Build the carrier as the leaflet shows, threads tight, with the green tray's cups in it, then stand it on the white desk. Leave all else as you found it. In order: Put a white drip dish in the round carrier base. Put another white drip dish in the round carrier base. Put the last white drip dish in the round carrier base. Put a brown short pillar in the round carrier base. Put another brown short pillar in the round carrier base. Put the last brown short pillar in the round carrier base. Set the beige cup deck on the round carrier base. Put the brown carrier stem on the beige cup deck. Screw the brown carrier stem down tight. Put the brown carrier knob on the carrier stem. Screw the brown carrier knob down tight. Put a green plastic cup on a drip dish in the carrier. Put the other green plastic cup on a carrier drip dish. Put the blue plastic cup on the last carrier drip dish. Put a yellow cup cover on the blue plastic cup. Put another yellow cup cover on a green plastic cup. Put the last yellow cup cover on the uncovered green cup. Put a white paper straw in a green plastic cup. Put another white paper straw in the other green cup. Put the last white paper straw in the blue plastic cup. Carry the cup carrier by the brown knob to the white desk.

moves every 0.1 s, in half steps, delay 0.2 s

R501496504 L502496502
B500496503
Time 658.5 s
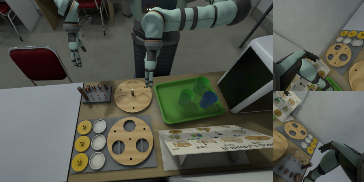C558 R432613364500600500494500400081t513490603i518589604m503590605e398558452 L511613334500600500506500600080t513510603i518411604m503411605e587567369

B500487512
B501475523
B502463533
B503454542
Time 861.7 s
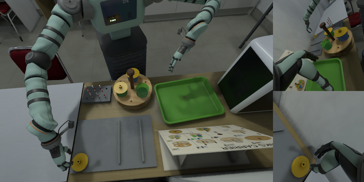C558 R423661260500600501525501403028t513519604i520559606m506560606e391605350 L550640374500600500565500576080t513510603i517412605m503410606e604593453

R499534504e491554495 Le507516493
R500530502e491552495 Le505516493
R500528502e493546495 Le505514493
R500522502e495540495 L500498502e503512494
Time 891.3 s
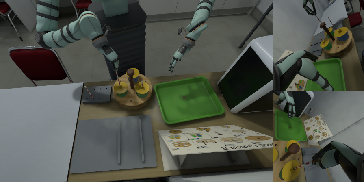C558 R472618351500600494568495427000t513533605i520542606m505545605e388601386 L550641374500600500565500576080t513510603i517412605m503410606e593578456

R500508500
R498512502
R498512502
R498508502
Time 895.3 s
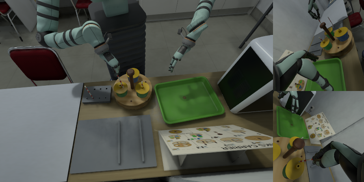C558 R472628352500600494568495427000t513535604i520542606m505542606e386603390 L550641374500600500565500576080t513510603i517412605m503410606e593578456

hold
hold
hold
hold
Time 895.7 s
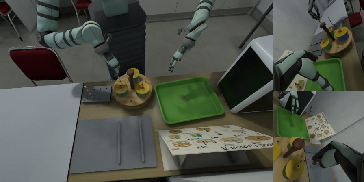C558 R471628352500600494568495427000t513535604i520542606m505542606e386603390 L550641374500600500565500576080t513510603i517412605m503410606e592578456

hold
hold
hold
hold
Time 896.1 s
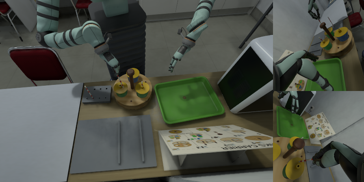C558 R472628352500600494568495427000t513535604i520542606m505542606e386603390 L550641374500600500565500576080t513510603i517412605m503410606e593578456

hold
hold
hold
hold
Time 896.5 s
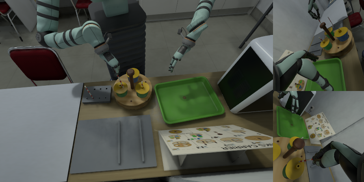C558 R472628352500600494568495427000t513535604i520542606m505542606e386603390 L550641374500600500565500576080t513510603i517412605m503410606e593578456

hold
hold
hold
hold
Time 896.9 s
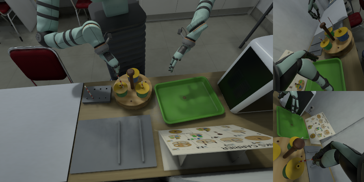C558 R471628352500600494568495427000t513535604i520542606m505542606e386603390 L550641374500600500565500576080t513510603i517412605m503410606e593578456

R498492502
R498488502
R500490500
hold
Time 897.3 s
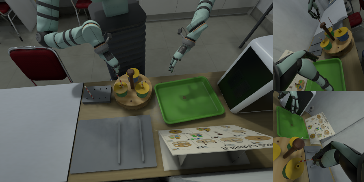C558 R471627352500600494568495427000t513535604i520542606m505542606e386603389 L550641374500600500565500576080t513510603i517412605m503410606e593578456

hold
hold
hold
hold
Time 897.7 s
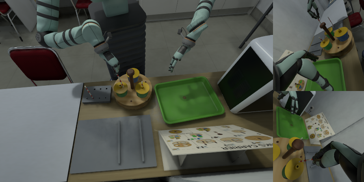C558 R472626351500600494568495427000t513535604i520542606m505542606e386603389 L550641374500600500565500576080t513510603i517412605m503410606e593578456

hold
hold
hold
hold
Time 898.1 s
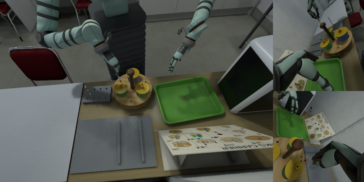C558 R472626351500600494568495427000t513535604i520542606m505542606e386603389 L550641374500600500565500576080t513510603i517412605m503410606e593578456

hold
hold
hold
hold
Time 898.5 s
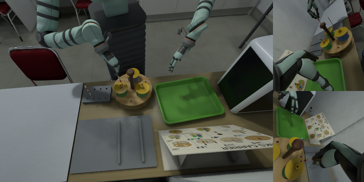C558 R472626351500600494568495427000t513535604i520542606m505542606e386603389 L550641374500600500565500576080t513510603i517412605m503410606e593578456

hold
hold
hold
hold
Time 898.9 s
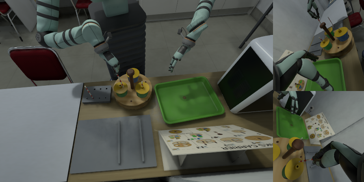C558 R472626351500600494568495427000t513535604i520542606m505542606e386603389 L550641374500600500565500576080t513510603i517412605m503410606e593578456

hold
hold
hold
hold
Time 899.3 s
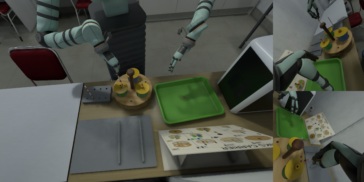C558 R472626351500600494568495427000t513535604i520542606m505542606e386603389 L550641374500600500565500576080t513510603i517412605m503410606e593578456

hold
hold
R500496500505500509500
R500496498507500517500
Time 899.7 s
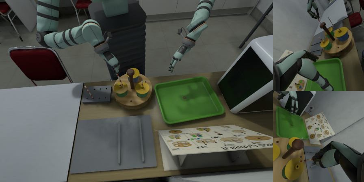C558 R472626351500600494568495427000t513535604i520542606m505542606e386603389 L550641374500600500565500576080t513510603i517412605m503410606e593578456

R503496496509500520500
R503496496509500520500
R500496498504500513500
hold
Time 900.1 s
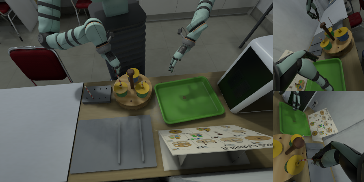C558 R472626351486599500567510427000t513535604i520542606m505542606e393602384 L550641374500600500565500576080t513510603i517412605m503410606e592578456

hold
hold
hold
hold
